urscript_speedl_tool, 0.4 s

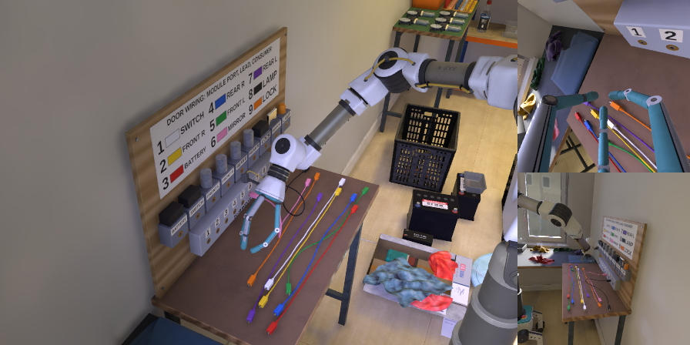R -31 917 947, -40 71 -58, 40 70 59, 23, tips 0 -17 200, 15 9 199, -16 9 200. Base. Camera 1025, 0 58 82, 100 0 0

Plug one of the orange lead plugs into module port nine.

speedl(in_tool([-0.002, 0.024, 0.048, -0.02, -0.14, -0.13]), a=5)
rq_move(221)
set_thumb([0.000, 0.000, 0.000])
set_index([0.000, 0.000, 0.000])
set_middle([0.000, 0.000, 0.000])
set_base([0.000, 0.000, 0.000])
